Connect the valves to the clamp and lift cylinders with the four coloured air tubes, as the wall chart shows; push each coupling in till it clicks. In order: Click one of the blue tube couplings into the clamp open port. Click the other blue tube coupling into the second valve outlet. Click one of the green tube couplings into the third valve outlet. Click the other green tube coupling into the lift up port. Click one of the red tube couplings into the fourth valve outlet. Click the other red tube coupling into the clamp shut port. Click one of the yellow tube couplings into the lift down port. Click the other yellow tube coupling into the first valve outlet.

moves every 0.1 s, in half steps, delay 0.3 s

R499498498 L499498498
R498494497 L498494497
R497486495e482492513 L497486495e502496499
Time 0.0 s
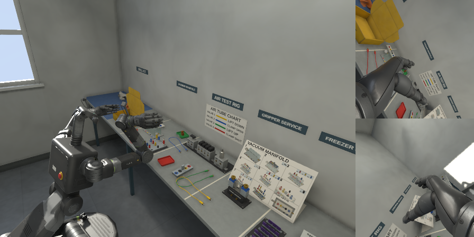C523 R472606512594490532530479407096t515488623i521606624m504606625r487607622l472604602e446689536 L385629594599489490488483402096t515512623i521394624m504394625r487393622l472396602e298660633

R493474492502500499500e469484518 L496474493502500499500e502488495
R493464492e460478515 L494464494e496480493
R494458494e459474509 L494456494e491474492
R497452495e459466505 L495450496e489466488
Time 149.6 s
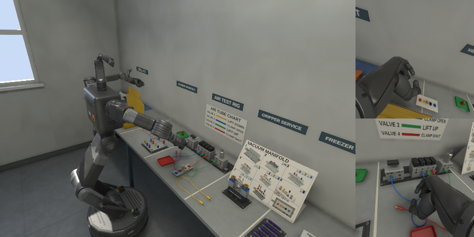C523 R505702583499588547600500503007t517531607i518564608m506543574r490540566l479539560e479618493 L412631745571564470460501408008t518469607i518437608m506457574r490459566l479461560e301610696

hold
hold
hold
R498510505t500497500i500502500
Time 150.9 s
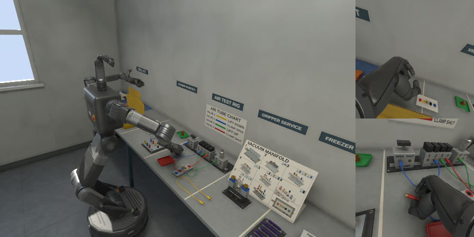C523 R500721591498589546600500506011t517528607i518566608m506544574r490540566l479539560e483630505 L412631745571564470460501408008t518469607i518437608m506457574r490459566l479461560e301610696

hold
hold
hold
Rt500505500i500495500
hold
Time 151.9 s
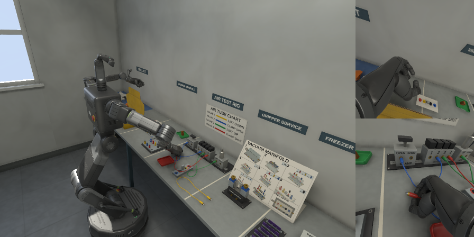C523 R500724592498589546600500506005t517533607i518562608m506544574r490540566l479539560e483633508 L412631745571564470460501408008t518469607i518437608m506457574r490459566l479461560e301610696

Rt501504498i501494497
Rt502515491i504484489m500500498r500501498l500500498
Rt504525483i506476480m500500497r500500497l501500497
Rt504527480i507474478m500500497
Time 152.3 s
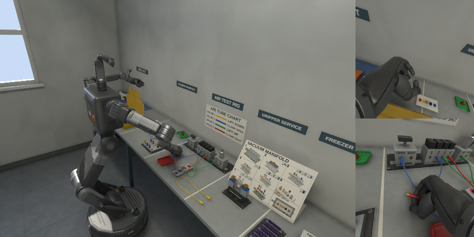C523 R500724592498589546600500506001t517534606i518557609m506543574r490540566l479539560e483633508 L412631745571564470460501408008t518469607i518437608m506457574r490459566l479461560e301610696

Rm500500497r500500497l501501497
Rt504527480m500500497r500500497
Ri507473478m500500497l500500498
Rt504527480m500500497r500500497l500500498
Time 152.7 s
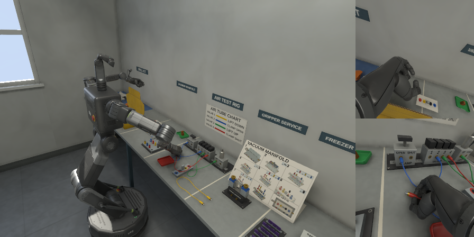C523 R500724592498589546600500505000t518536606i519556608m506544571r491540563l479539557e483633508 L412631745571564470460501408008t518469607i518437608m506457574r490459566l479461560e301610696

hold
Rt504527479i507472477m500500497r499501497l500501498
R500484500
R500460500
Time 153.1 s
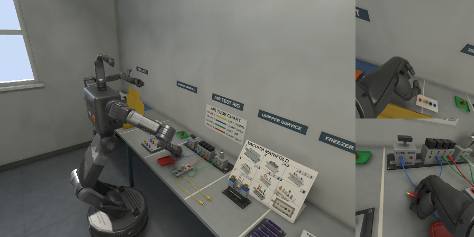C523 R500724592498589546600500505000t518537606i518556608m506544567r491540559l479540554e483633508 L412631745571564470460501408008t518469607i518437608m506457574r490459566l479461560e301610696

R503432494500502500500m500501498r500501499l500501498
R506406483498508501500e496446461
R512392473499512503500e489440451
R515388466501516502500r500502499e481442442
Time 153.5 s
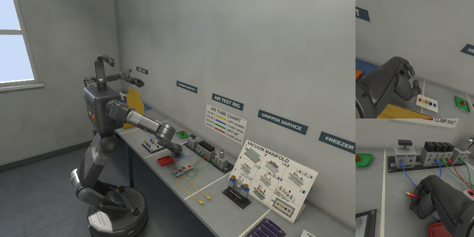C523 R500719592498589546600500505000t518537606i518556608m506544565r490541557l478541552e483631507 L412631745571564470460501408008t518469607i518437608m506457574r490459566l479461560e301610696

R517390461501518502500e475448443
R518390458501520502500
R518390458499520503500
R519392460499520503500
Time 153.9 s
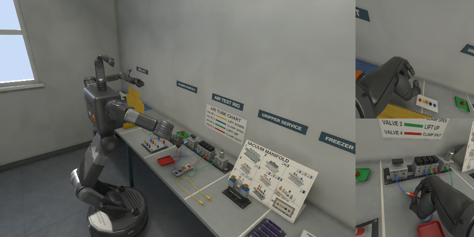C523 R503698587501589546600501496000t518537606i518556608m506545563r490542556l478542551e481621497 L412631745571564470460501408008t518469607i518437608m506457574r490459566l479461560e301610696

R520390459501518502500
R520392459501518502500
R521392456501520502500
R521394456501520502500
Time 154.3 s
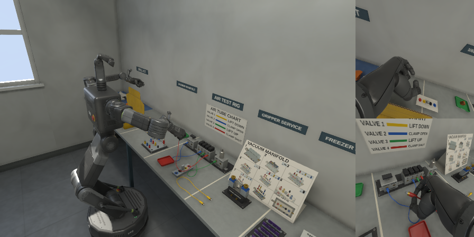C523 R507676578506589546598502482000t518537606i518556608m506545563r490543556l478542551e475613486 L412631745571564470460501408008t518469607i518437608m506457574r490459566l479461560e301610696

R521394456501520502500
R521392456501520502500
R523394455499520503500
R523392455499520503500
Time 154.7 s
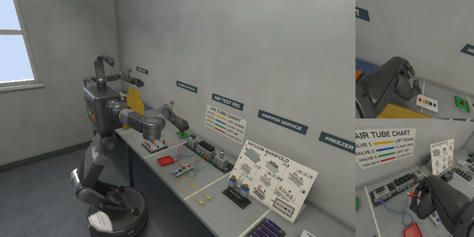C523 R511655569512588545595503469000t518537606i518556608m506545563r490543556l478542551e468610478 L412631745571564470460501408008t518469607i518437608m506457574r490459566l479461560e301610696

R522416469501522502500
R521458497501526502500
R518512529501528502500e540474546
R512558553498522501500
